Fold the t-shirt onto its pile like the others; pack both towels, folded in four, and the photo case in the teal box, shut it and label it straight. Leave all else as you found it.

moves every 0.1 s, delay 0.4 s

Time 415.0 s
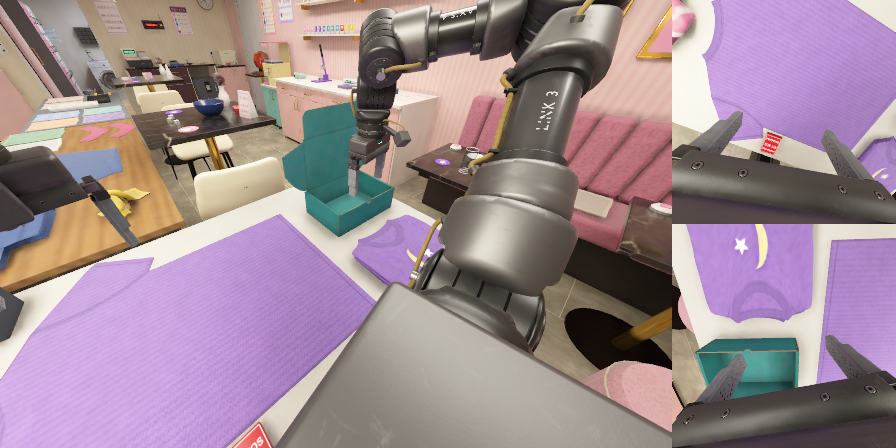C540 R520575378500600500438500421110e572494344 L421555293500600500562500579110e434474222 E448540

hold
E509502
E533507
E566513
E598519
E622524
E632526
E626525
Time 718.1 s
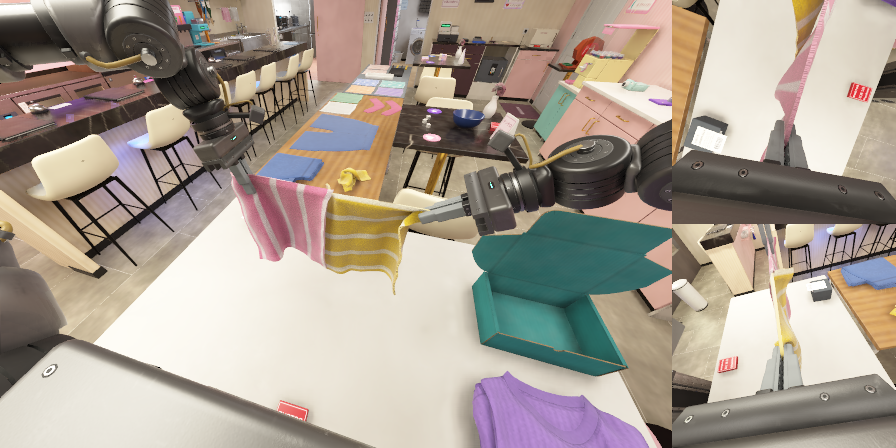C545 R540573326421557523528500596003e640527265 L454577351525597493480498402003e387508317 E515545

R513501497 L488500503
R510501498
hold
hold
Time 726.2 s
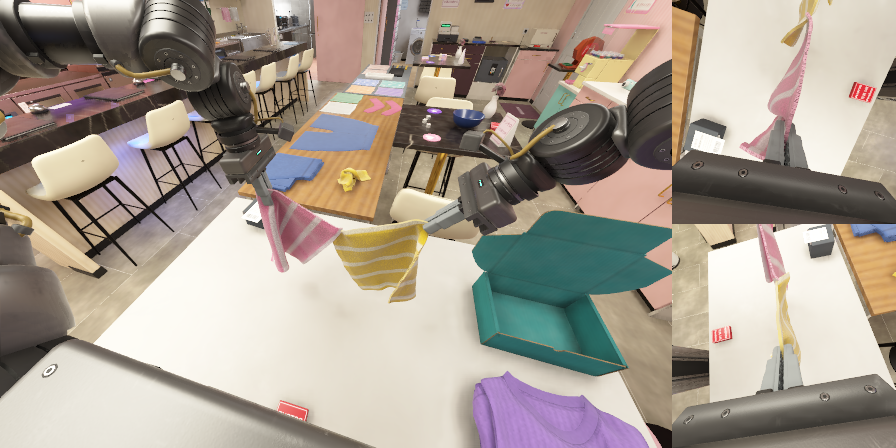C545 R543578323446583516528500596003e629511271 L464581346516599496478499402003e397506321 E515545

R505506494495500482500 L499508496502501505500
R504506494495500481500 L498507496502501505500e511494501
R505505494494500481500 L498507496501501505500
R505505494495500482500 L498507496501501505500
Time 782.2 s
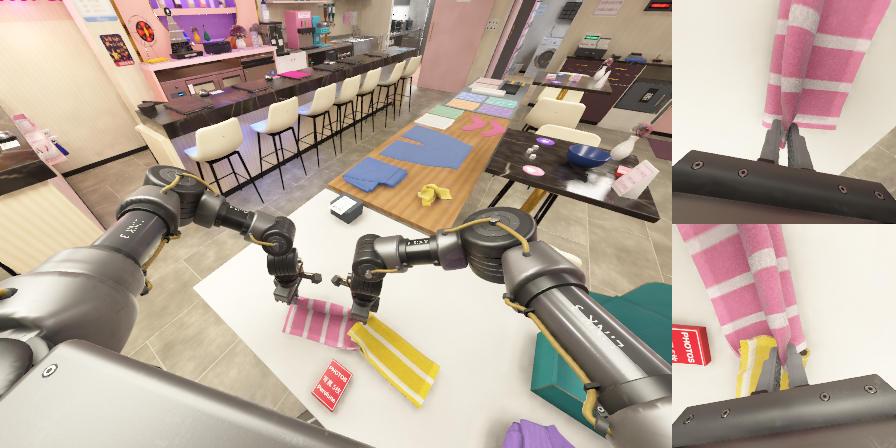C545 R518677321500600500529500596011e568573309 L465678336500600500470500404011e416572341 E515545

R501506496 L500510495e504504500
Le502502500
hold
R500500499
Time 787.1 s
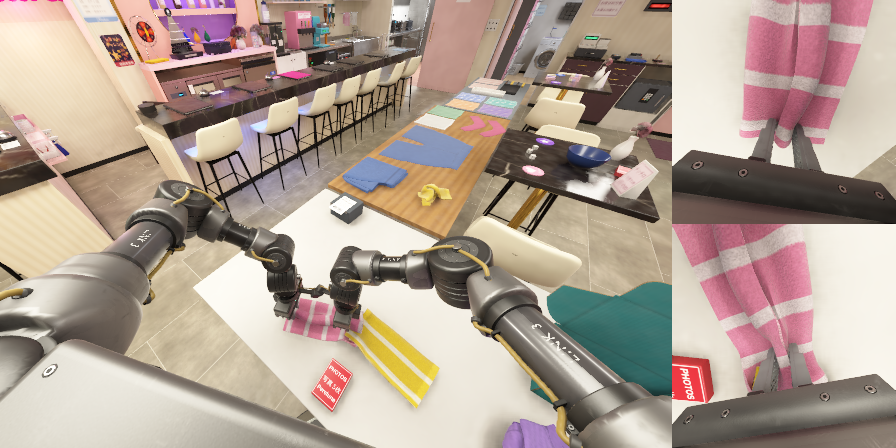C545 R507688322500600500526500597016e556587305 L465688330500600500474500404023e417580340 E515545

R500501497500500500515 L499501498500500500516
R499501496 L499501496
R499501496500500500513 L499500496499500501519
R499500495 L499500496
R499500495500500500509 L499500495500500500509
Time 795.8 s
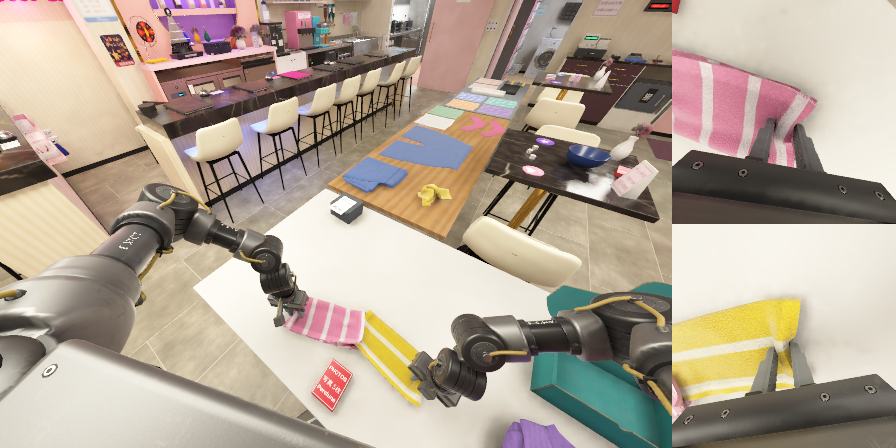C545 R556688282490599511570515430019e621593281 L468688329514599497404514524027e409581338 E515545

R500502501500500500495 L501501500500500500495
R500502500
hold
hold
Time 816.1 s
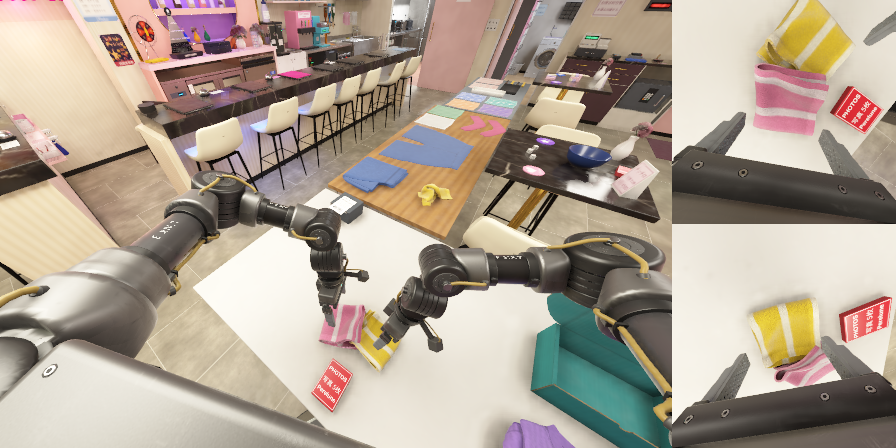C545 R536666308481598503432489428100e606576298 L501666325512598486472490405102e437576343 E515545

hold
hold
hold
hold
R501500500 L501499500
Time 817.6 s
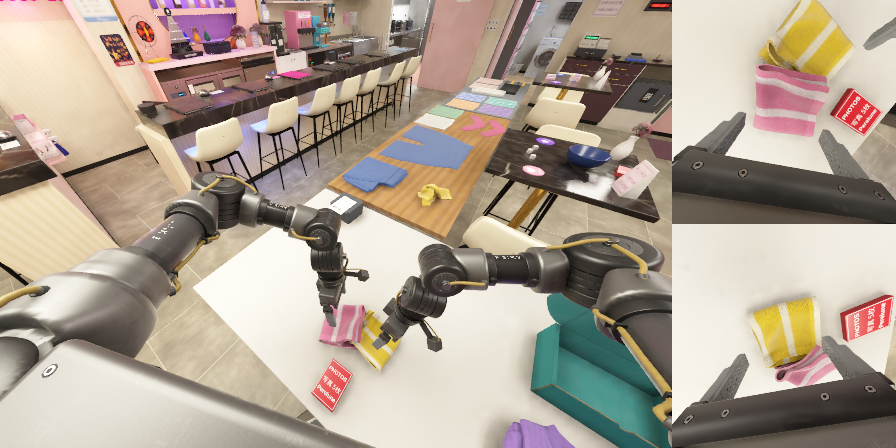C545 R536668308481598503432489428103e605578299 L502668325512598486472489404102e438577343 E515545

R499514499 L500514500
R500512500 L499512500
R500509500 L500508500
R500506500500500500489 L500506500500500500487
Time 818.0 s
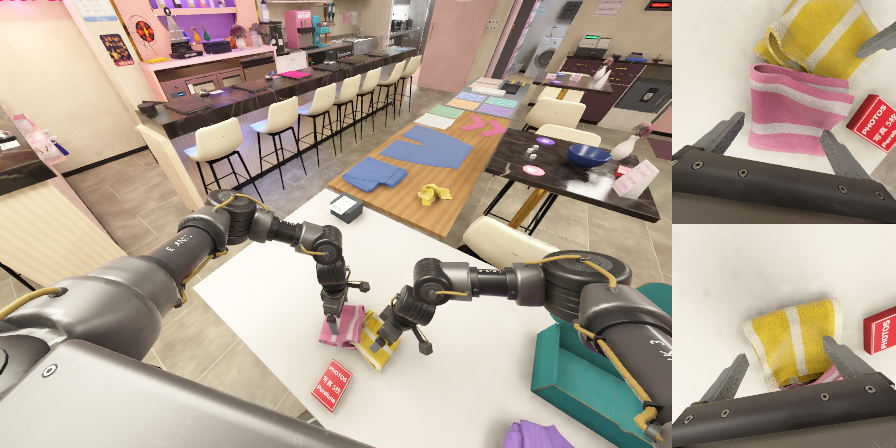C545 R536682310481598503432489428103e602587296 L504682324512598485472489405105e441587340 E515545

R498503498 L499503497
R496502496499500501477 L498502494499500500475
R495502495 L498502493498500501500
R496502495499500501490 L498501494498500501490
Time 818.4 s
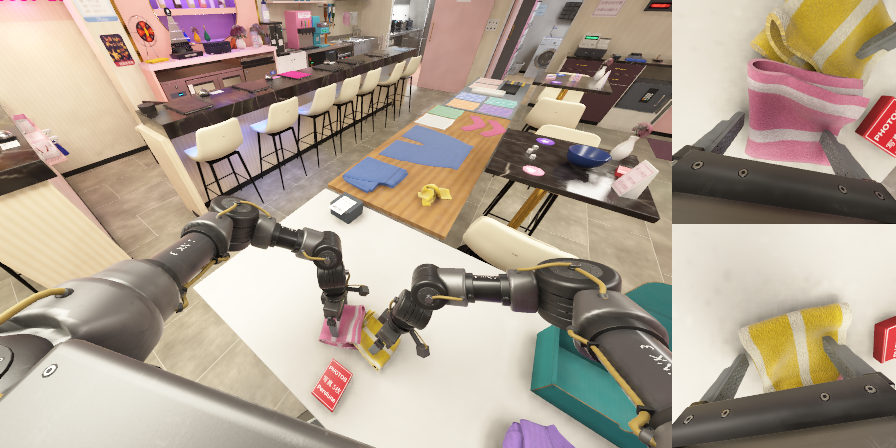C545 R536687310481598503432489428103e602590296 L504687324512598485472489405105e442590339 E515545

R495502494498500502490 L498501493498500501490
R496501494498500502490 L498501492497500501490
R494502493497500503490 L498501492496500501490
R494502494497499503490 L498501492496501501490e502499500
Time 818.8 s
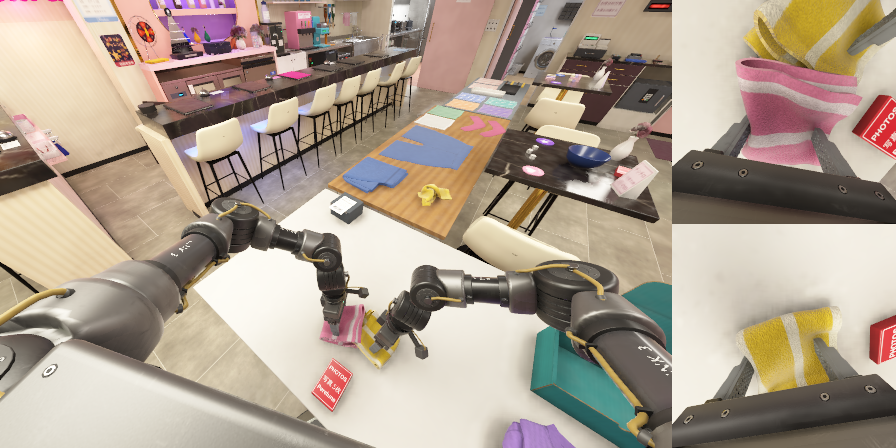C545 R534687309480598502432487428080e602591296 L503687323512598484472487405080e442591339 E515545

R494502493497499502490 L498501492497501501490e502499500
R494501494498500501490 L498501493498500501490e501500500
R494501493499500501490 L497500493498500500490
R496500495500500501490 L497500493499500500490
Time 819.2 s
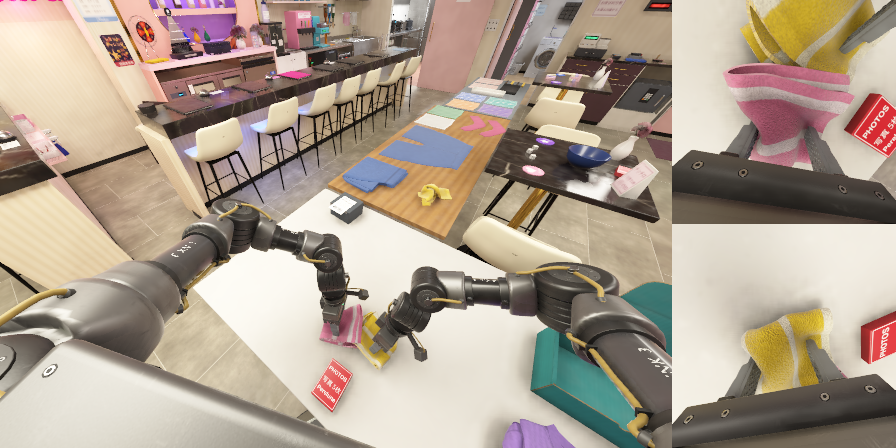C545 R533687307477597499432483428061e602592295 L503687320510597479473483405060e442591338 E515545

R496500495500500500490 L498500494500500500490
R497500497500500500490 L499500495500500500490
R498501497500500500490 L499500496500500500490
R499501499500500500490 L499501499500500500490
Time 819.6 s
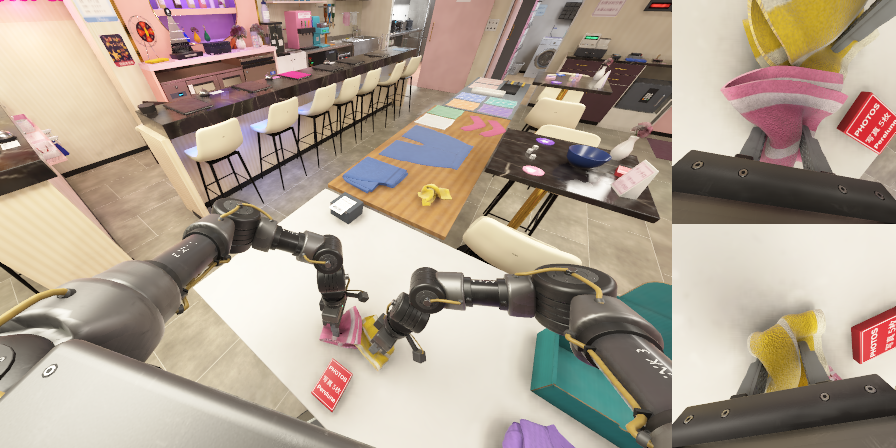C545 R530687305475597496433479428041e602593295 L502687317509597476472479406040e442591339 E515545

R500501500500500499490 L499501500500500500490
R500502500500500499490 L500501500500500500490
R500502500500500500490 L500501500501500500490
R500502500500500500491 L500502501501500500491
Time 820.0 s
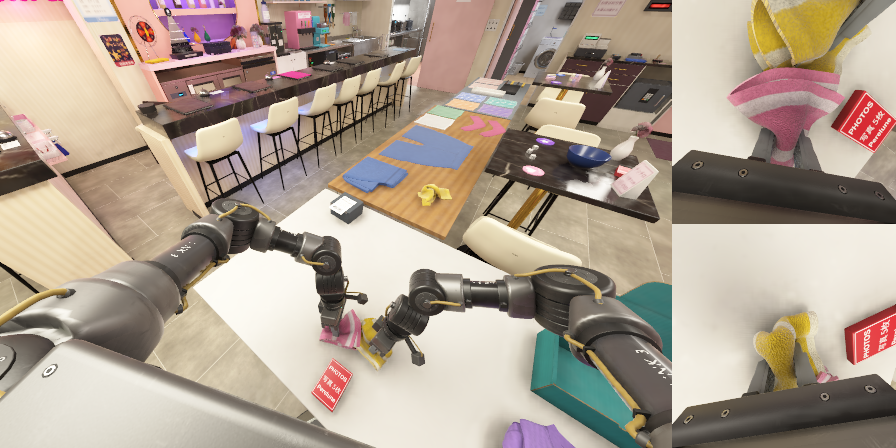C545 R529687303474596496434479428024e601593294 L501687315510597476472479406023e441591339 E515545

R501502500501500500491 L500502501500500500491
R501502500501500499491 L500502501500500500491
hold
hold
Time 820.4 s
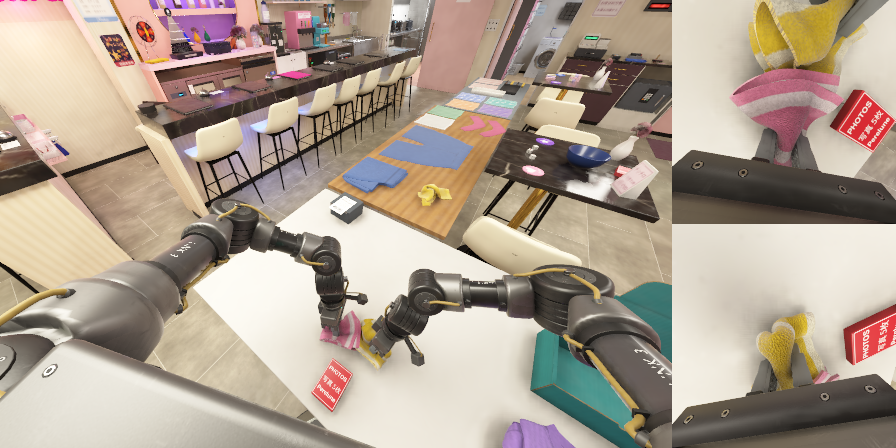C545 R529687303474596495434479428018e601593295 L501687315510596476472479406018e441591339 E515545

hold
R501498501 L500497501
R501493501 L500493501
R500489500 L500489501
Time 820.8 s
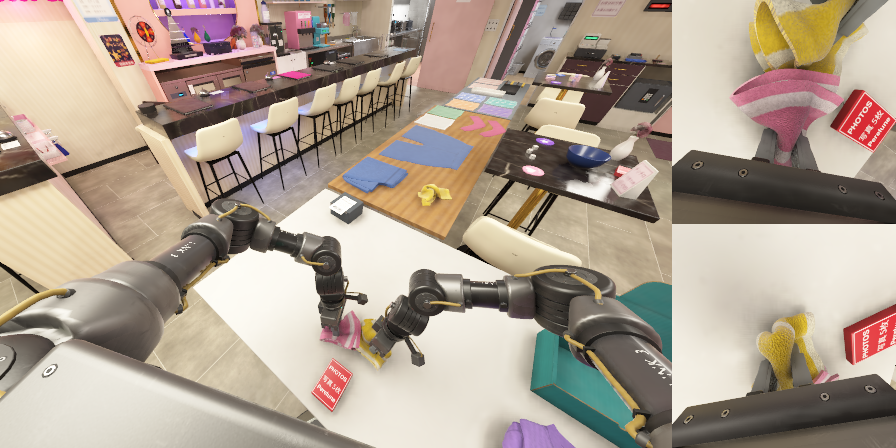C545 R529687303474596496433479428017e601593295 L501687315509596475472479406018e441591339 E515545

R500486500e501489505 L500486500
R500484500e502487505 L500484500
R500483500e502486505 L500482499
R500481500 L500480500
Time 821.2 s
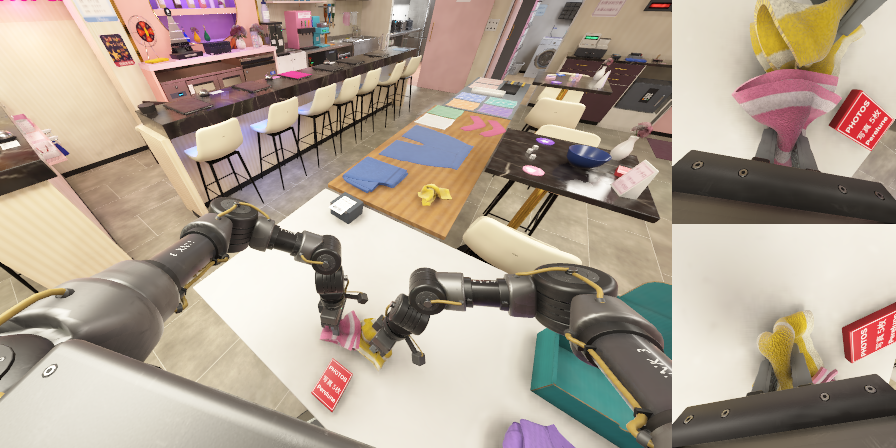C545 R529685303474597496433479428017e601592295 L501685315509597476472479406018e441590339 E515545

R500479500 L500479500
R500477500 L500477500
R500475500 L500476500
R500473500 L500474499
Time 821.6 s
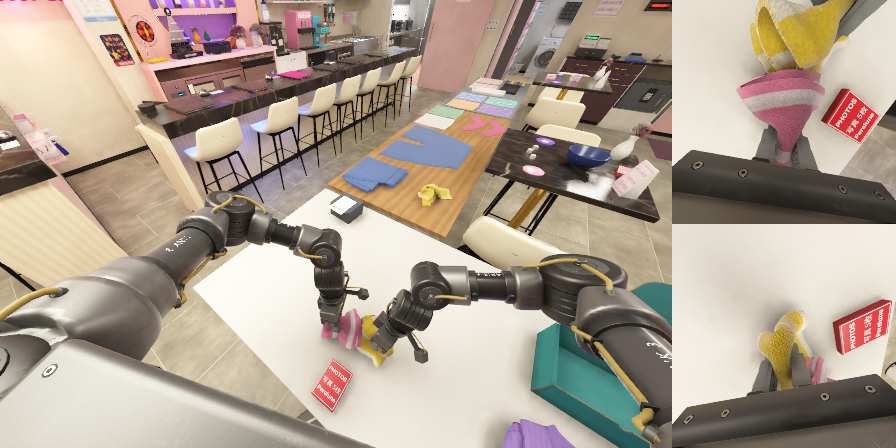C545 R529678303474597496433479428017e602588296 L501678315510597476472479406018e440587340 E515545

R500472500 L500472500
R500470500 L500470500e500476506
R500469499 L500468500e500477505
R500467500 L500466499e499475505
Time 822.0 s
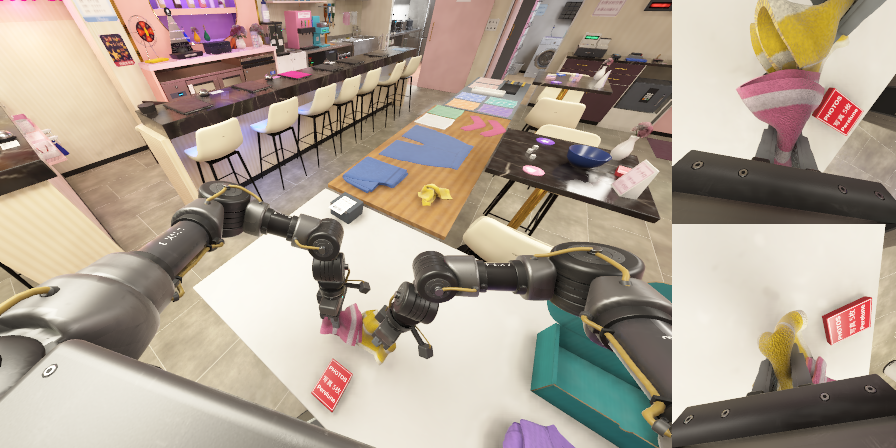C545 R529669303474597496433479428017e603582298 L501669315510597476472479406018e439581342 E515545

R500468500 L500468500e500474504
R500478500 L500479500e501480503
L500491500e501490501
hold
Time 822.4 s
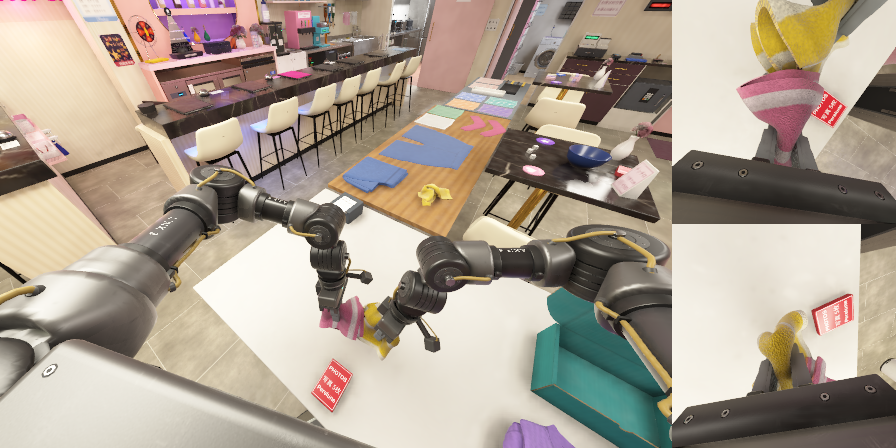C545 R529657303474597496433479428017e605574300 L501657315510597476472479406018e438573344 E515545

hold
hold
hold
hold
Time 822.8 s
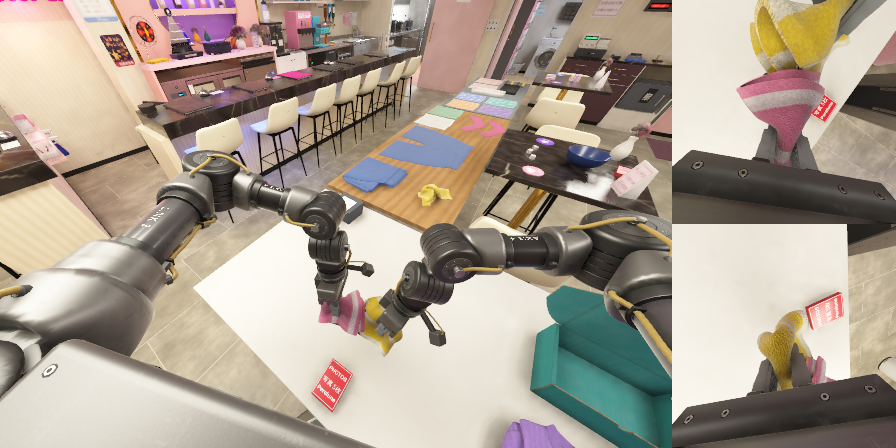C545 R529650303475597496433479428017e605567301 L501650315509597476472479406018e438566345 E515545

B500500497
B500500492
B500500486
B500500480
B500500474
B500500468
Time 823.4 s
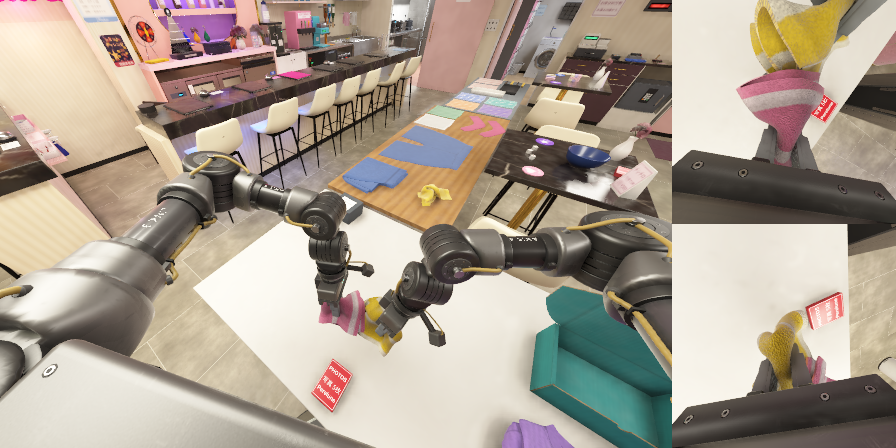C545 R529650303475597496433479428017e605567301 L501650315509597476472479406018e438566345 E515545

R501500500 B499500463
B499500459
R501500499 L501499499 B500500454
B500500448
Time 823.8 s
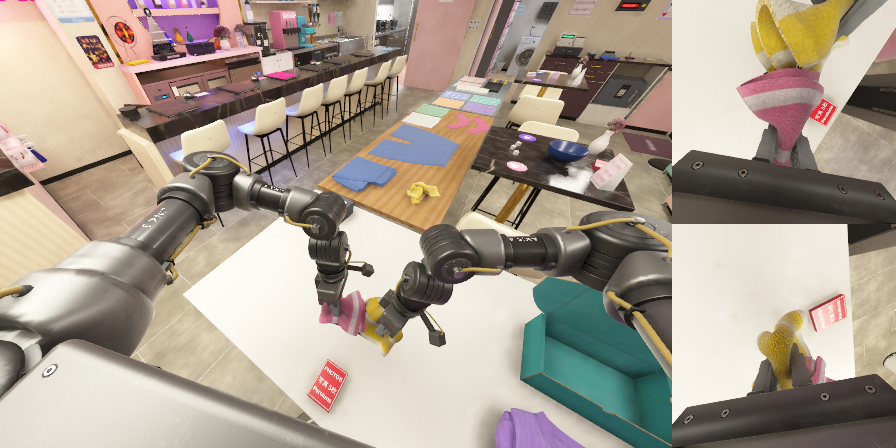C545 R529650303475597496434479428017e605567301 L501650315510597476472479406018e438566345 E515545

R501500500500501500500 B499500444
B499500440
L500500499500502500500 B500500435
B500500432
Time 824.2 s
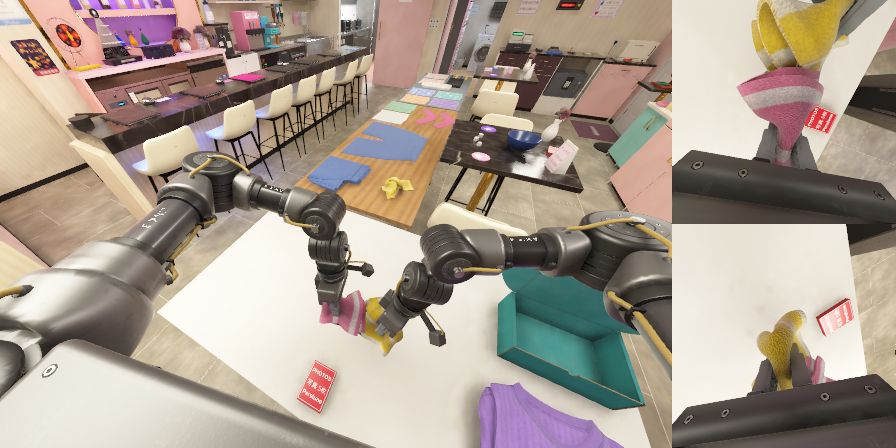C545 R529650303475597496434479428016e605567301 L501650315510597476473479406017e438566345 E515545

B499500429
B499500426
B499500423
B499500420
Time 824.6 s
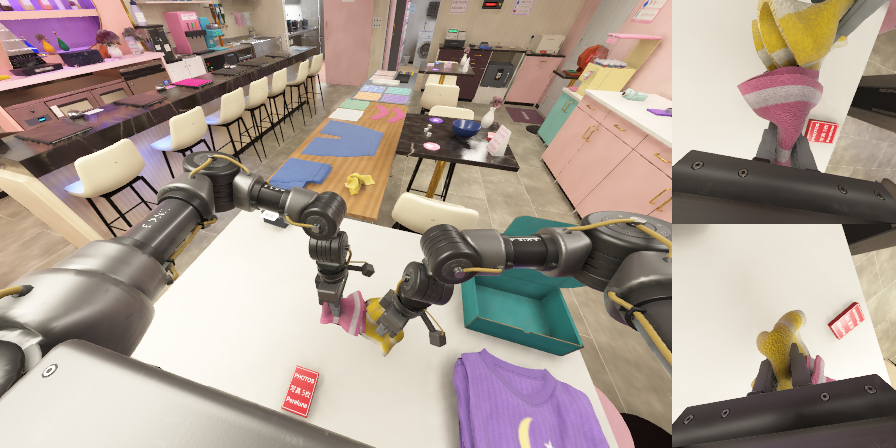C545 R529650303475597496433479428016e605568301 L502650315510597476472479406017e438566345 E515545

R501500499 B499500419
B499500416
L501499500 B499500415
B500500414
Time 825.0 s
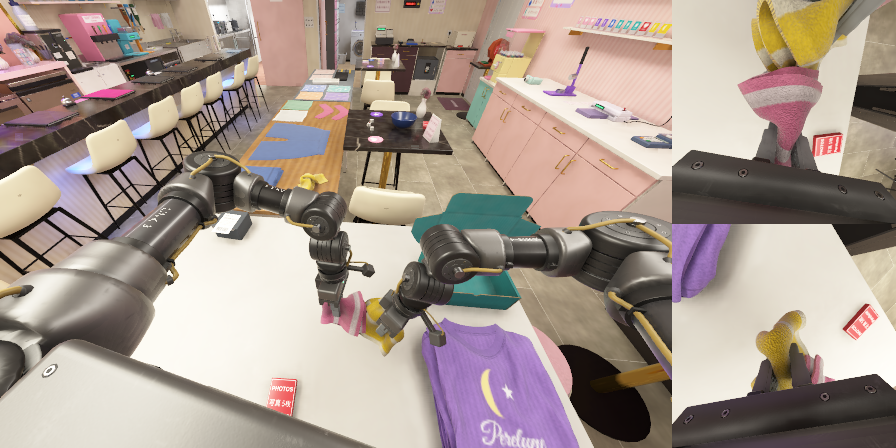C545 R529650303475597496433479428016e605567300 L502650315509597476472479406017e439566345 E515545

B500499414
R500499500500502500500 B499499414
B499499415
B499499414
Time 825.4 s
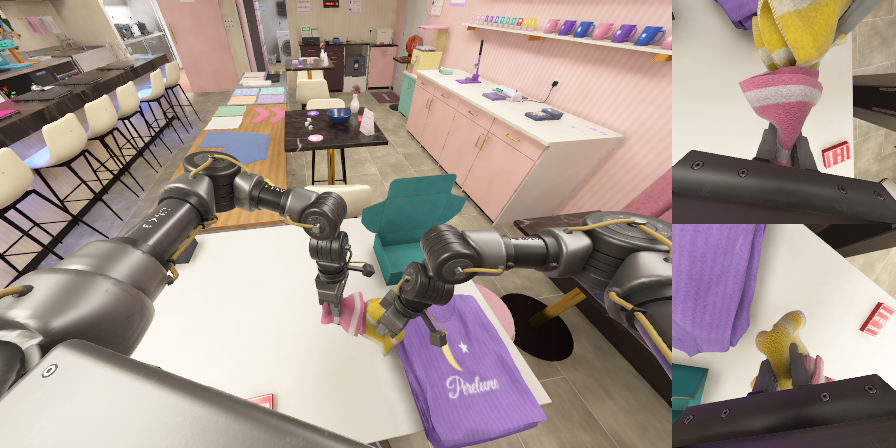C545 R529650303475597496434479428016e605568300 L502650315509597475472479406017e439566345 E515545

B499499416
L500500499 B499499418
B499499419
B499499422
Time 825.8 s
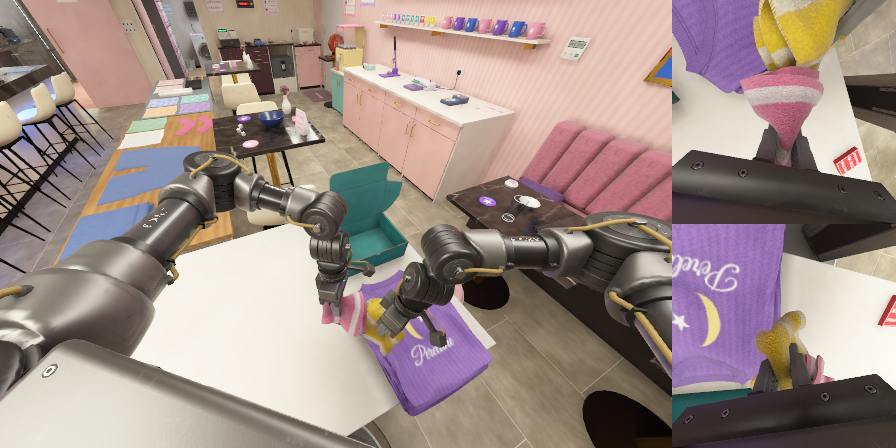C545 R529650303474597496433479429016e605567300 L502650315509597475472479406017e439566345 E515545

B499499425
B499499428
B499499431
B499499435
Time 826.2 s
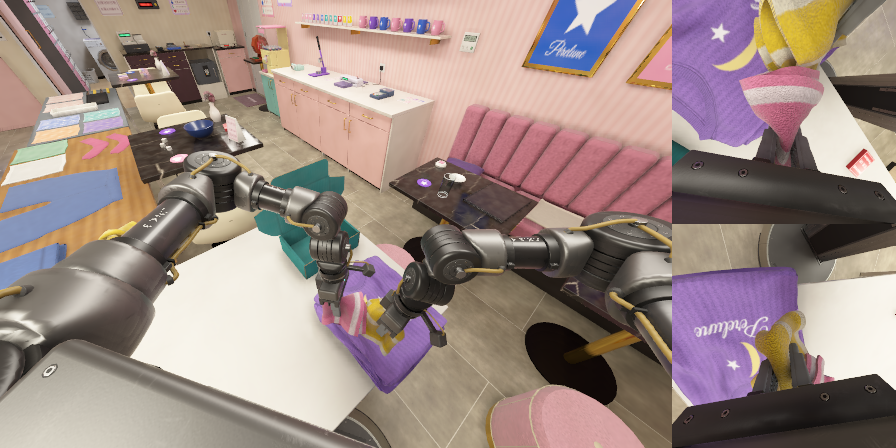C545 R529650303474597496433479429016e605567300 L502650315509597476472479406017e439566345 E515545

L499500500 B499499440
R499500500 B499499444
B499499448
B499499452
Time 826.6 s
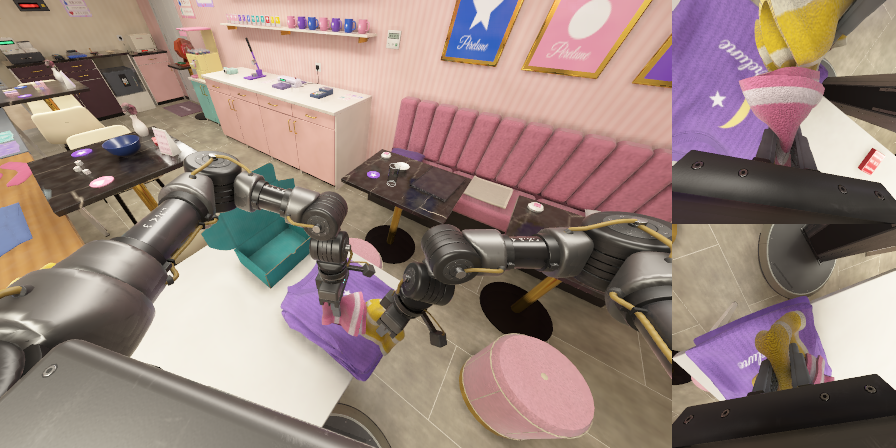C545 R529650303474597496433479429016e605568300 L502650315509597476472479406017e439566345 E515545

B499499458
B499499463
B499499468
B500499473
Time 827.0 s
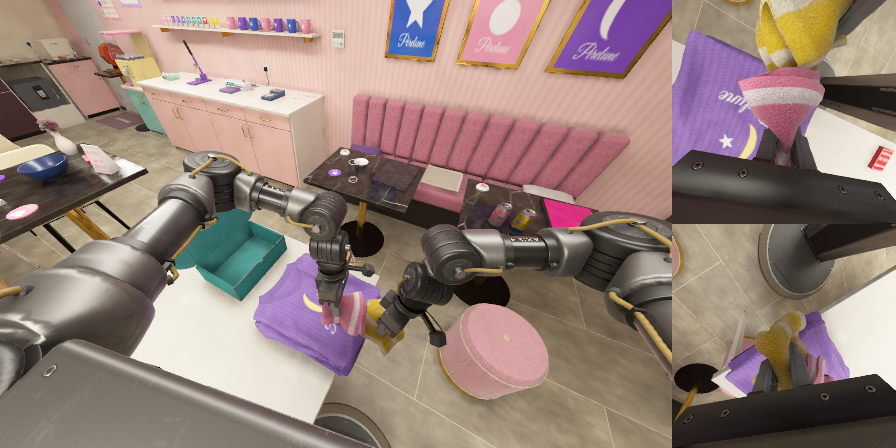C545 R529650303474597496433479429016e605568300 L502650315509597476472479406017e438566345 E515545

R499500500 L499499500 B500499479
B499499485
L498500500 B499499491
B500499496
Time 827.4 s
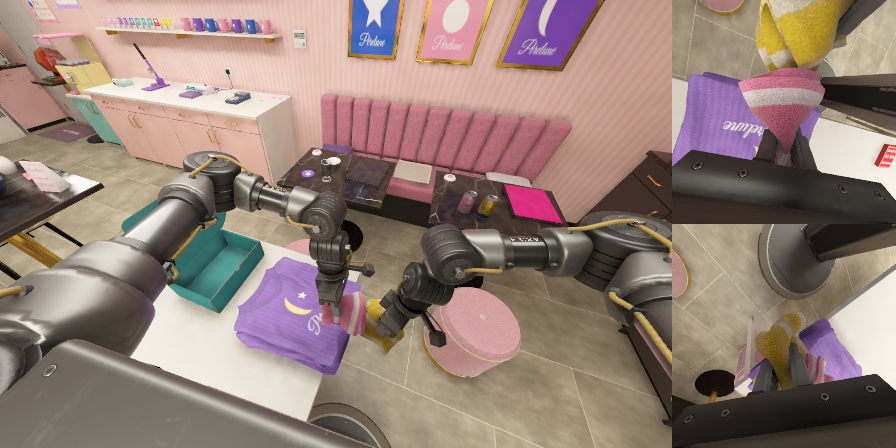C545 R529650303474597496433479429016e605568301 L502650315509597476472479406017e438566345 E515545

R499499500 B507499499
B520499501
B535499505
R503503505499500500500 B547500511
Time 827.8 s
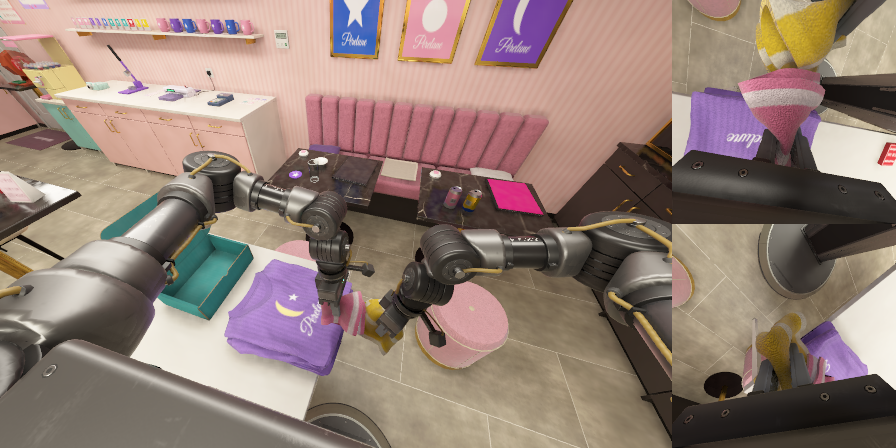C545 R529650303474597496433479429016e605568300 L501650315509597476472479406017e438566345 E515545

B554500511
R499501502 B558501510
B558501510
B553501509
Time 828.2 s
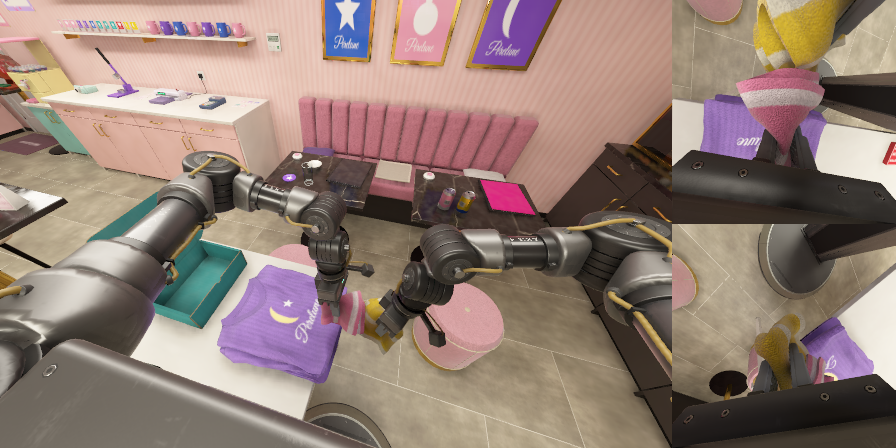C545 R529650304475597497433480428016e605568303 L501650316509597476472480406017e439566348 E515545

B544501507
B534501506
B520501506
hold
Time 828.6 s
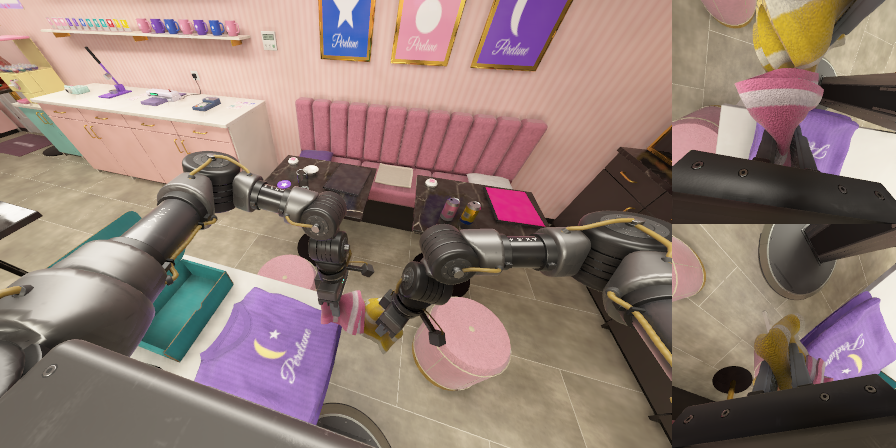C545 R529650303475597496434479428016e605567300 L501650315509597475472479406017e438566345 E515545

B501501507
B501501511
B503502520
B504502528
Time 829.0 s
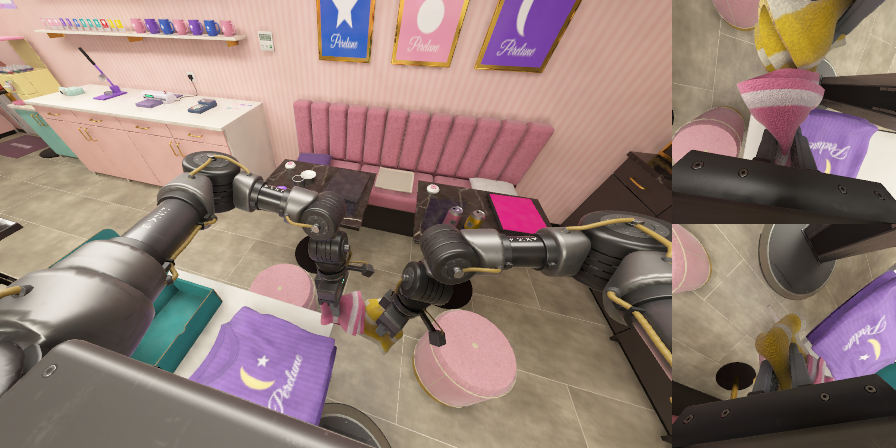C546 R529651302474597495434479428016e604567299 L501651314509596475472478406017e437566343 E515545

R499501503 L500501503500500500500 B506502535
B507502543
L498499498 B508502550
R499499499500499500500 B508502557
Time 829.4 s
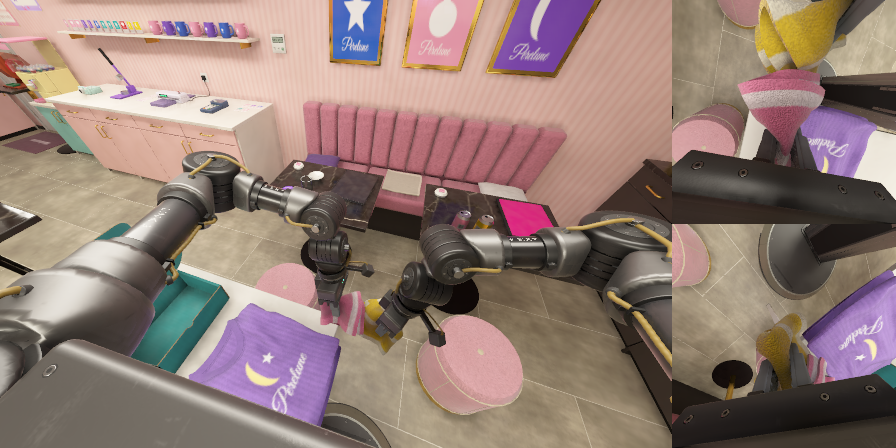C545 R529650303475597496433480428016e605568302 L501650316509597476472479406017e438566346 E515545

L499500500500499500500 B509502561
B510502566
L500500501500498500500 B510502571
R499500500500498500500 B511502574
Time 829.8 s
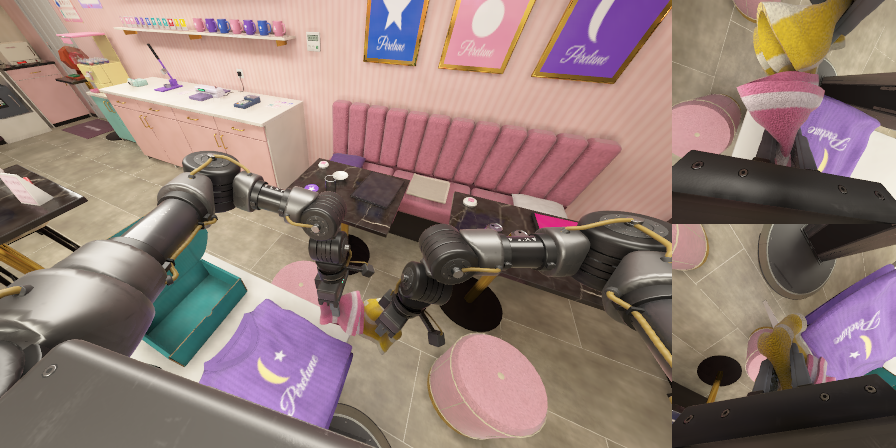C545 R529650303475597496433479429016e605568301 L501650315509597476471479406017e438566345 E515545

L499499499 B511502577
B512502579
B512502582
B512502581
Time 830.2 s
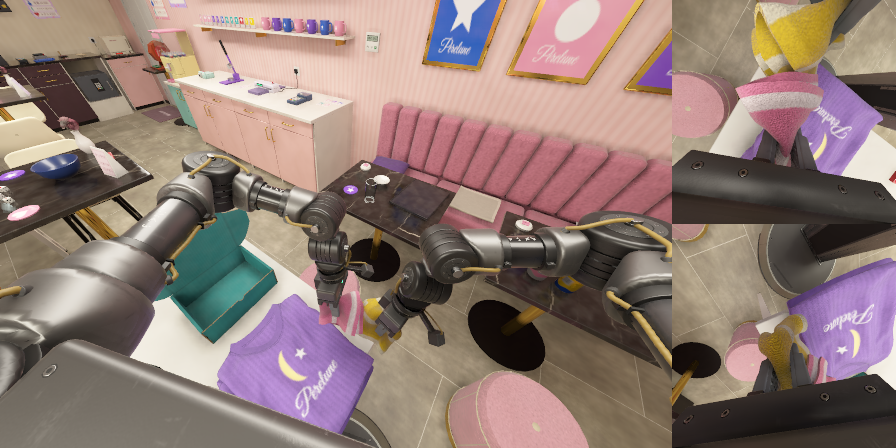C545 R529650303475597496433479429016e604568301 L501650315509597476472479406017e438566345 E515545

L499500500 B511503581
B511503581
R499499499501499500500 B511503579
B511503576
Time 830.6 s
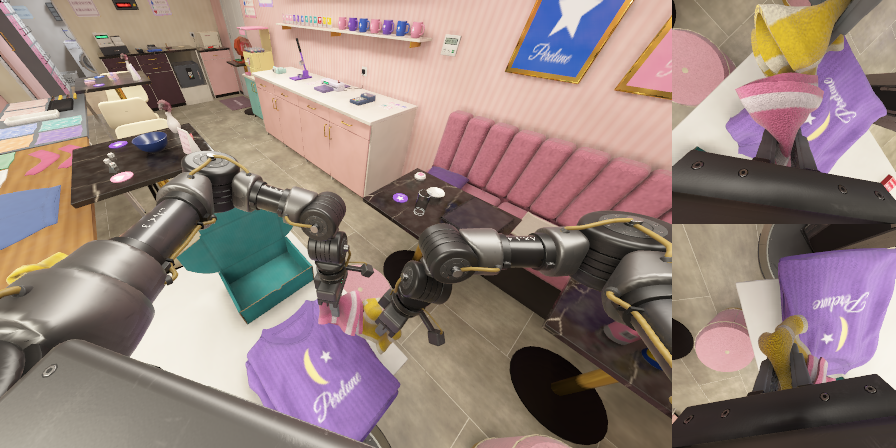C545 R529650303475597495434479428016e604568301 L501650315509597476472479406017e438566345 E515545

B511503574
L501500500 B510503570
B509503565
B508503562
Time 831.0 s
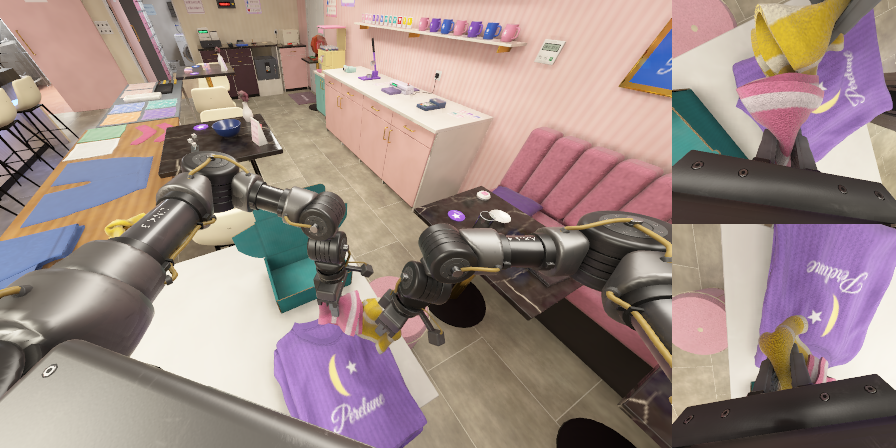C545 R529650303475597495434479428015e605568301 L501650315509597476472479406017e438566345 E515545

B507503556
B506503551
R501500499 B505502543
B504502537
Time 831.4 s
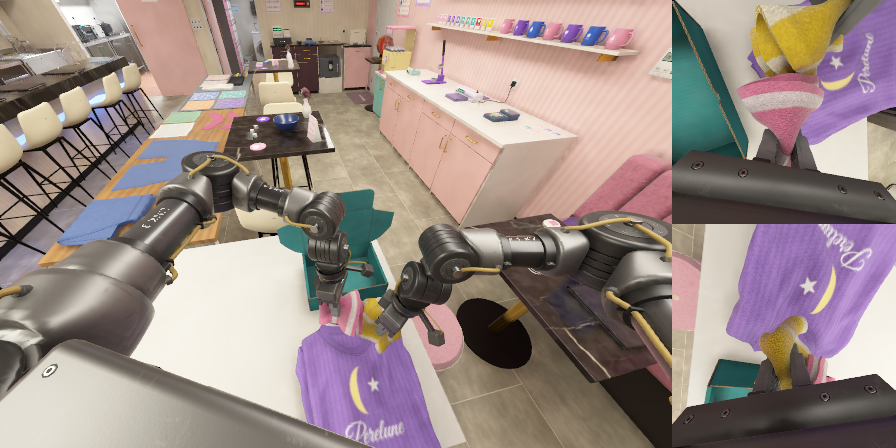C545 R529650303475597496434479428015e604568301 L501650315509597476472479406017e438566345 E515545

B503502531
B502502524
B501502516
R501499499 L502499500 B500502509
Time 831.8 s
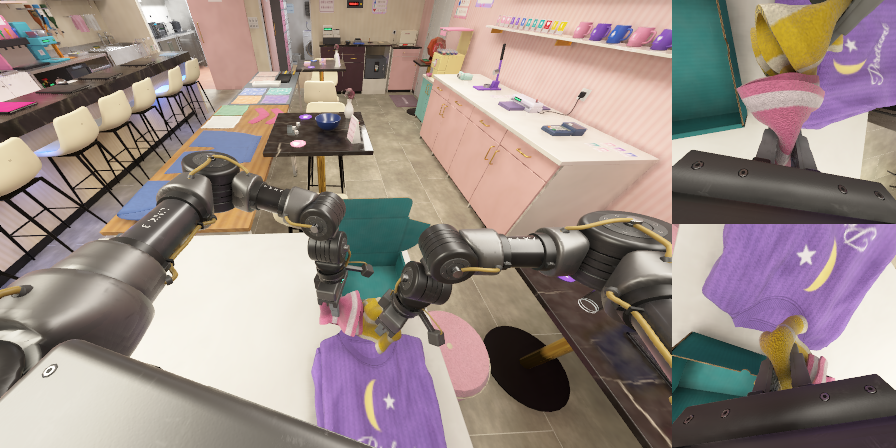C545 R529650303475597496434480428015e605568301 L501650315510597476472479406017e438566345 E515545

hold
hold
L500500499
hold
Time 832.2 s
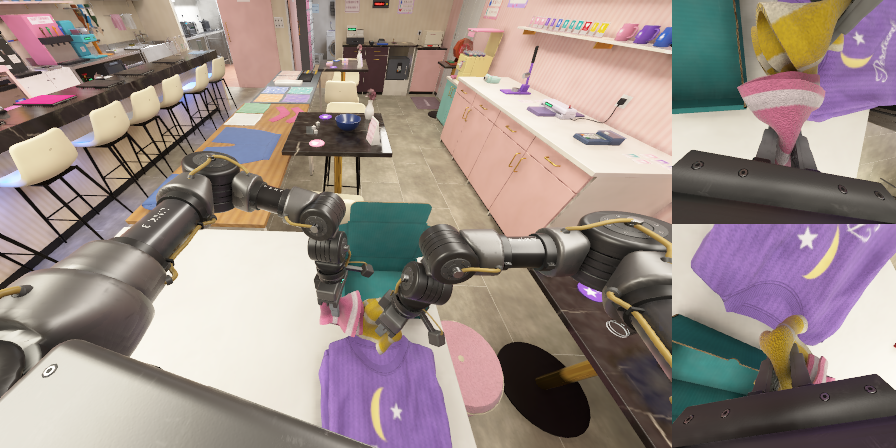C545 R529650303475597496434479428015e605568301 L501650315509597476472479406017e438566345 E515545

hold
hold
hold
hold
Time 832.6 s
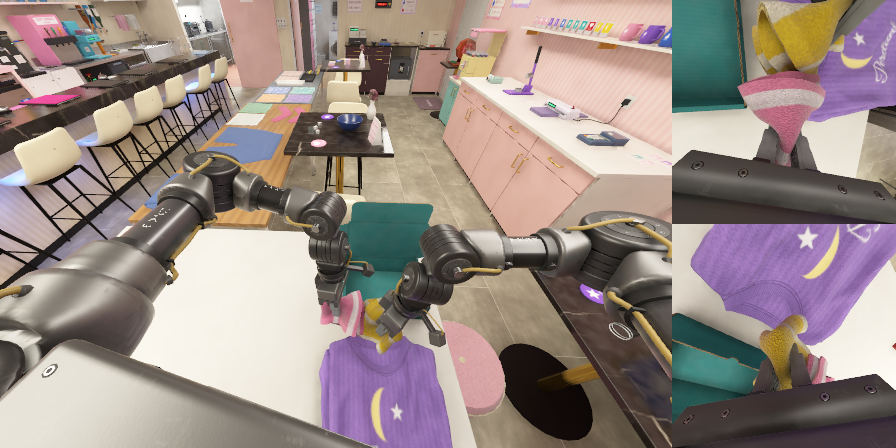C545 R529650303475597496434479428015e605568301 L501650315509597476472479406017e438566345 E515545

B500500500 E494500
E475500
E452500
E439500
